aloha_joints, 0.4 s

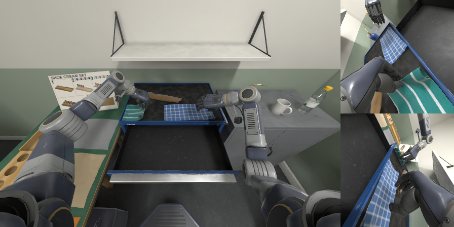R joints 33 47 -26 80 66 -89 -86, 594 -195 1060, 50 10 -86, 4 99 14, 47, tips 15 15 124, 21 78 125, 4 78 125, -13 78 121, -28 80 109. L joints 24 80 -74 35 107 -77 -88, 659 165 1018, 17 1 -99, 0 100 1, 0, tips 16 -38 126, 22 -52 126, 3 -54 126, -12 -47 121, -28 -49 110. Torso joints 655. Base. Head 0 46. Camera 116 0 1518, 70 0 -72, 0 -100 0
[0.416, 1.396, -1.296, 0.612, 1.861, -1.339, -1.530, 0.00, 0.016, -0.038, 0.126, 0.022, -0.052, 0.126, 0.003, -0.054, 0.126, -0.012, -0.047, 0.121, -0.028, -0.049, 0.110, 0.570, 0.816, -0.454, 1.399, 1.151, -1.546, -1.499, 0.49, 0.015, 0.015, 0.124, 0.021, 0.078, 0.125, 0.004, 0.078, 0.125, -0.013, 0.078, 0.121, -0.028, 0.080, 0.109, 0.655, 0.000, 0.000, 0.000, 0.002, 0.798]

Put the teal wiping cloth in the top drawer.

[0.433, 1.434, -1.275, 0.648, 1.857, -1.375, -1.488, 0.00, 0.018, -0.064, 0.114, 0.020, -0.038, 0.120, 0.004, -0.045, 0.122, -0.012, -0.047, 0.121, -0.028, -0.049, 0.110, 0.570, 0.815, -0.454, 1.399, 1.151, -1.546, -1.499, 0.49, 0.015, 0.015, 0.124, 0.022, 0.078, 0.125, 0.003, 0.077, 0.126, -0.013, 0.078, 0.121, -0.027, 0.080, 0.109, 0.655, 0.000, 0.000, 0.000, 0.003, 0.797]
